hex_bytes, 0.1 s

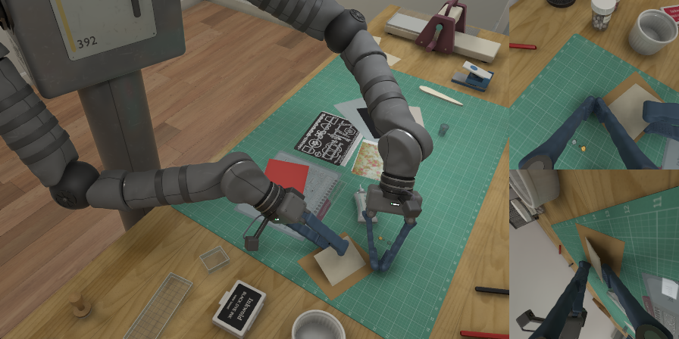R 179 699 481, 79 57 -22, -38 74 55, 30. L 273 724 455, -10 86 -49, -98 0 21, 0. Camera 742, 1 71 71, 100 -2 0

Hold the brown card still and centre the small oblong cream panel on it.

7EF82D7E4800800800C20800800800800800800FFF
